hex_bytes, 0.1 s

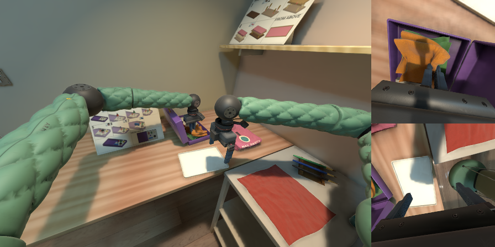R 145 397 395, 0 100 0, 34 0 -94, 110. L 45 494 686, 0 100 0, -91 0 -42, 8. Base. Camera 548, 0 54 84, 100 0 0

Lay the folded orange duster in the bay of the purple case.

80080080080080080000180480F830800800800EF8800800800
